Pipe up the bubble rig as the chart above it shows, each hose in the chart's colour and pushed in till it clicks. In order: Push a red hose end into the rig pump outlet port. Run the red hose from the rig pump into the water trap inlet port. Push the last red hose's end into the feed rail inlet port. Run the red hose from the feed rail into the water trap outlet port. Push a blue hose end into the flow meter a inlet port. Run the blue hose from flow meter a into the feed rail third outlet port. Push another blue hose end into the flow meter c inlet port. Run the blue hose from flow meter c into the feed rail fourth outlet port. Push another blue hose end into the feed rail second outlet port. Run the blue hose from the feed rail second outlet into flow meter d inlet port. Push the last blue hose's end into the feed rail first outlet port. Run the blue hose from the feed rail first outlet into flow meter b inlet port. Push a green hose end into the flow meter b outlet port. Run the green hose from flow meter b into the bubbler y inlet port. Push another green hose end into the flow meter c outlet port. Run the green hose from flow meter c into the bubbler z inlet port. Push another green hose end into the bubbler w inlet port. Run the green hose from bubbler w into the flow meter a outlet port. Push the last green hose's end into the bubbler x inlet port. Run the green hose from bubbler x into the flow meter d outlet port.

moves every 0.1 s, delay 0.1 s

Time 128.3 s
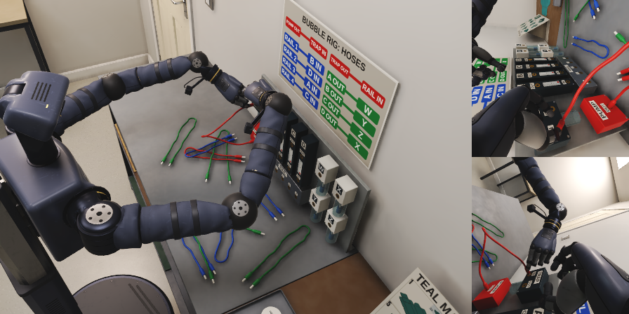C545 R520707515517580558433466566012t518528606i517566608m507544574r490540566l479539559e505707405 L511730546566568532456500590010t515472625i515435625m507457573r490460564l479461559e395712543

L500502500t500494499i500505499m499499500
L500505500t500498500i500502500m500499501
L501509501t500494499i500505499m500500499l500500499
L501511501t500502500i500499500m500500501l501500500
L501509501t500502500
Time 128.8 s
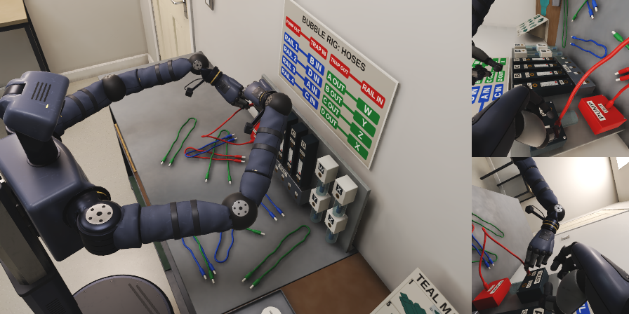C545 R520707515517580558433466566012t518528606i517566608m507544574r490540566l479539559e505707405 L511734546566568532456500590004t515467624i516439625m506457574r490460566l479461559e395714543

L501506500
hold
hold
hold
Lt500495500i500503501
hold
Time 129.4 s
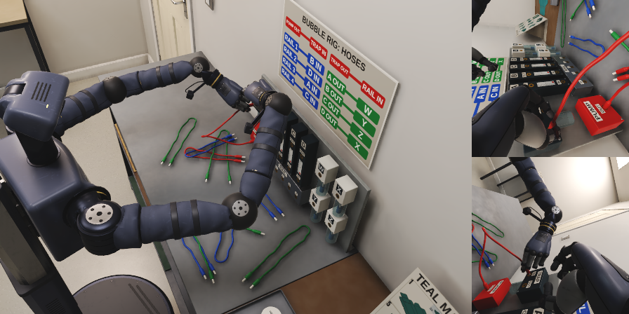C545 R520707514517580558433466566012t518528606i517566608m507544574r490540566l479539559e505707405 L512735546566568532456500590007t515469624i516437625m506456575r490460566l479461560e395715542

L499499500t500495500i500505500
Li501507500
Lt500501500i501506500
Lt500499500
Lt500494498i500505498m500500499r500500499l500500499
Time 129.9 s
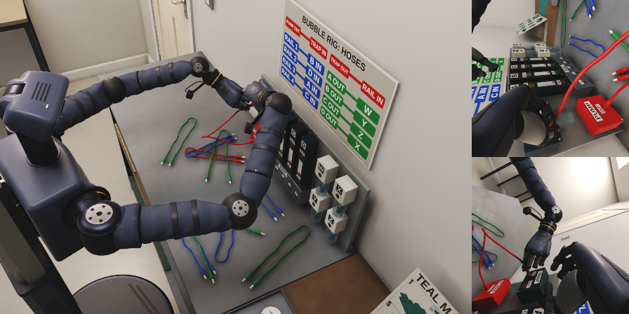C545 R520707514517580558433466566012t518528606i517566608m507544574r490540566l479539559e505707405 L511735546566568532456500590001t515466625i516444626m506456575r490460566l479461560e395714543

L500500501t500493498m500500497r500500497l500500498
Lt500493498i501506498l500500497
Lm500500497r500500497
Lt500493499m500500497l500499498
Lm500500497r500499498l500499498
Lt500493498m500500497r500499498
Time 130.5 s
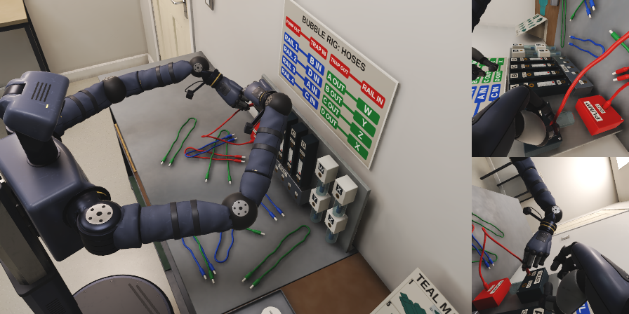C545 R520707514517580558433466566012t518528606i517566608m507544574r490540566l479539559e505707405 L511735547566568532456500590000t515464625i516444626m506456570r490460562l479460556e395714542

Lt500493498i501508498m500500497r500499498l500499498
Lt500493498i501509497
L501500500t501486496i502515495r500499499
L503500502t502477491i504523490
L504500502t503469486i506531484m500499498r500499498l500500499
L505500503t504465482i507534480l500499498
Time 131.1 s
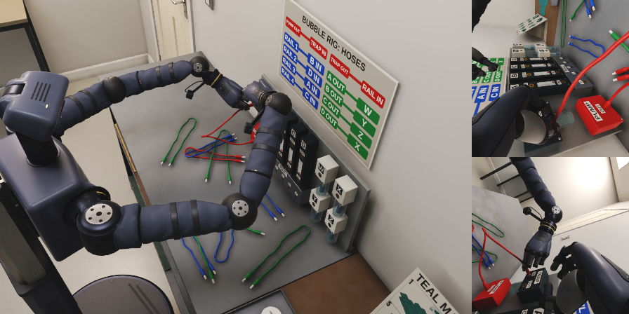C545 R519707514517580558433466566012t518528606i517566608m507544574r490540566l479539559e505707405 L511735547566568532457500590000t516463625i516445626m506456566r490459559l478459554e395714542

Lt504462480i507537477m500499498r500499498
L506500504t505460477i508540474m500500498r499499498
Lt505460477l500500499
hold
Lt505460477
